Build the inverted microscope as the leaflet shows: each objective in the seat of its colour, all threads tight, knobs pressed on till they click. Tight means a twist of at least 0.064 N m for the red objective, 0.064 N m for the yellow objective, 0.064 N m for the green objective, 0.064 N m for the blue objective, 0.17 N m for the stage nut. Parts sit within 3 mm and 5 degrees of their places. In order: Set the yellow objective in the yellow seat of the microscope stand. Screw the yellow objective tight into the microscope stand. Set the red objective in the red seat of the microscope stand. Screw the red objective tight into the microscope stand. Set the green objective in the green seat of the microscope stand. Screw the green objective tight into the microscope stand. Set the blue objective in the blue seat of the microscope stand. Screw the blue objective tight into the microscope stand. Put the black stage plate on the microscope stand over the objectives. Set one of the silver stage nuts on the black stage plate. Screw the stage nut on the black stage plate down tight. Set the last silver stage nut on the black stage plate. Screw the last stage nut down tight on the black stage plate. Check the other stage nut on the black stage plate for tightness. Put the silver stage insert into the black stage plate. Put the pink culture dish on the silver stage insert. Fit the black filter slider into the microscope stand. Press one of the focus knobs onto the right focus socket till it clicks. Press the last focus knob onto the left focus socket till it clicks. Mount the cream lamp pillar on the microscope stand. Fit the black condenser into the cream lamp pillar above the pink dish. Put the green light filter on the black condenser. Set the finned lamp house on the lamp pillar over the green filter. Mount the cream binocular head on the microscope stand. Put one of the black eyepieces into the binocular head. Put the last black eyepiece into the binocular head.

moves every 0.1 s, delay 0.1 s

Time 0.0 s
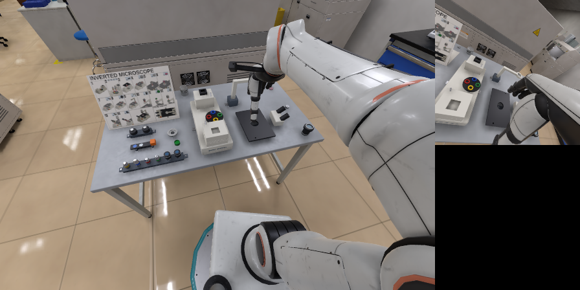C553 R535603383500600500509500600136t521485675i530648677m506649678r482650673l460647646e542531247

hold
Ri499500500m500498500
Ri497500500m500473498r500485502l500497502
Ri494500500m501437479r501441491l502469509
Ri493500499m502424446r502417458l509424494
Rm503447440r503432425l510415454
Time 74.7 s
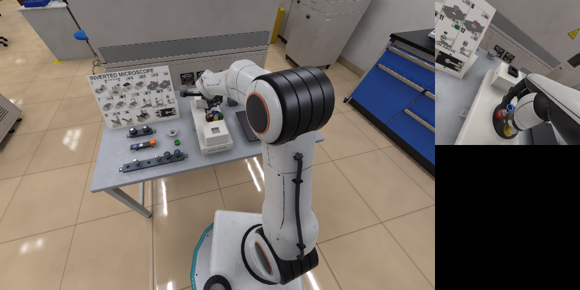C553 R488651423501600500501500600001t509551677i533582678m510564599r486559589l469558580e526541304

Rt509501499i493498499
Rt510502499i494497499
Rt509503499i494496499
Rt507505499
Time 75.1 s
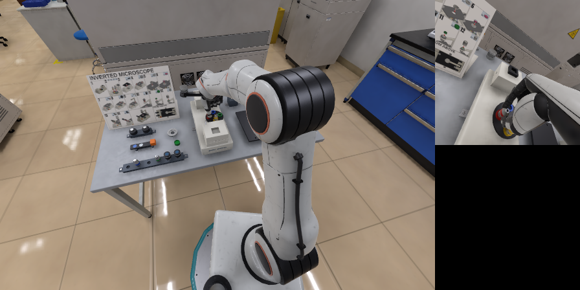C553 R489651423501600500501500600007t517546677i525586679m510564599r486559589l469558580e526541304

Rt504500500i498500500
Rt502497499i499503499
Rt501496499i500504499
Rt496498500i505502500
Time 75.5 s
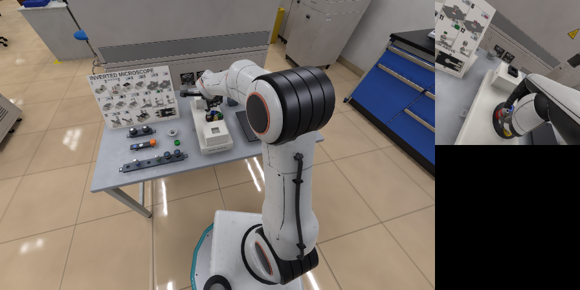C553 R488651423501600500501500600010t520544677i522588678m510564599r486559589l469558580e526541304

Rt489501500i511499500
Rt485506500i514494500
Rt487508500i512492500
Rt494508500i505493500
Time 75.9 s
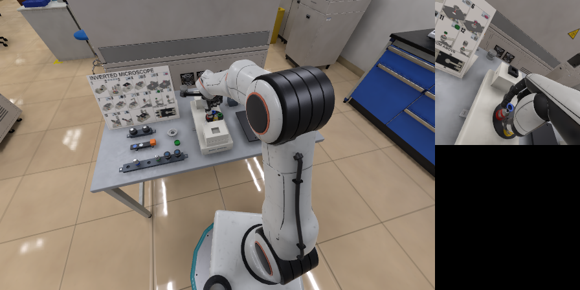C553 R488651423501600500501500600005t505547677i538584678m510564599r486559589l469558580e526541304

Rt501508500i499493499
Rt504507499i495493498
Rt505504500i496496499
Rt505502500
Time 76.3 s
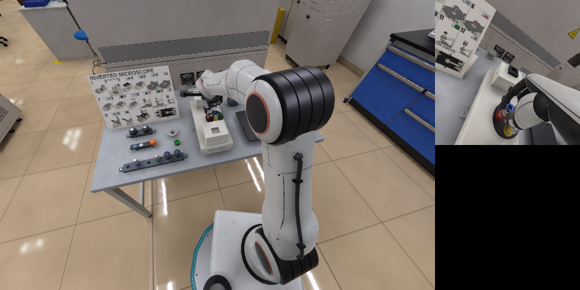C553 R488651423501600500501500600000t506554677i537579678m510564599r486559589l469558580e526541304

Rt506501500i497497499
Rt507501500i496498499
Rt507500499i494499499
Rt509501499i494499499
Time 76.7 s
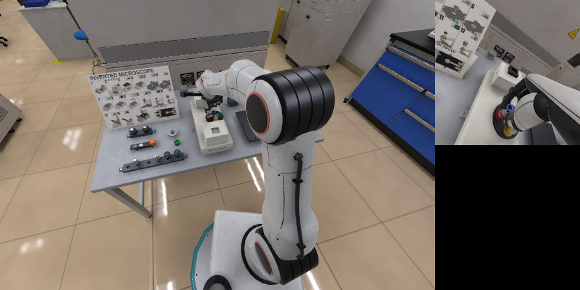C553 R488651423501600500501500600002t510550677i532582679m510564599r486559589l469558580e526541304

Rt509502498i493498498
R501499498t510503499i494497498
Ri495496498
Rt505500500i497499500
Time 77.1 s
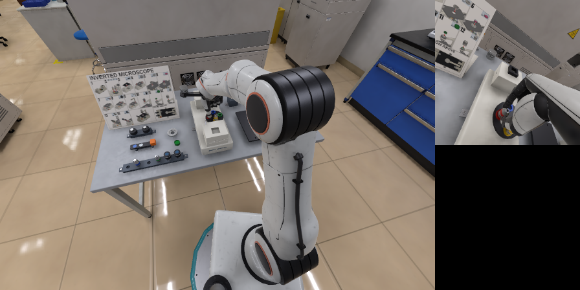C553 R489651423501600500501500600007t519546677i523586678m510564599r486559589l469558580e526541304

Rt503497500i499502500
Rt502496500i500503500
Rt498497499i503502499
Rt491500500i508500500
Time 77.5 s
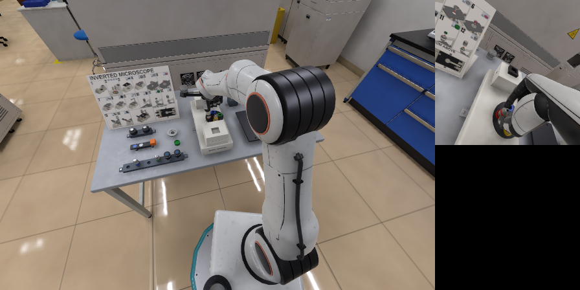C553 R488651423501600500501500600012t521543677i523589678m510564599r486559589l469558580e526541304

Rt485504500i513496500
Rt485508500i513493500
Rt492508500i508492500
Rt499508499i501493499
